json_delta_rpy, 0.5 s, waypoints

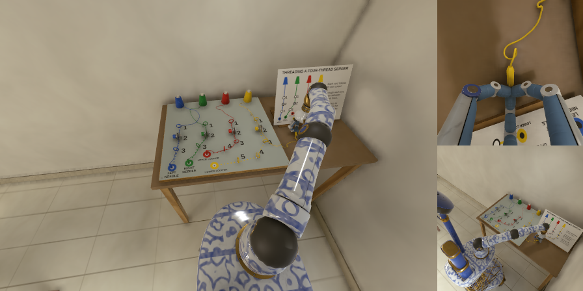R 588 -367 773, -4 2 -100, 82 58 -2, 0, tips 0 -7 133, 7 5 133, -6 4 132. Base. Head -6 51. Camera 15 142 1426, 62 -7 -78, -11 -99 0

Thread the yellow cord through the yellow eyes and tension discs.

{"arm": {"position": {"x": -1.5, "y": 2.0, "z": 6.9}, "rotation": {"roll": -0.6, "pitch": -0.4, "yaw": -0.5}, "thumb": {"thumb_x": 0.0, "thumb_y": 2.7, "thumb_z": -2.3}, "index": {"index_x": -4.0, "index_y": -3.2, "index_z": -3.0}, "middle": {"middle_x": 3.4, "middle_y": -2.7, "middle_z": -2.5}}, "base": {"forward": 0.0, "left": -0.1, "turn_left": 0.0}, "head": {"pan": 0.1, "tilt": 0.0}}
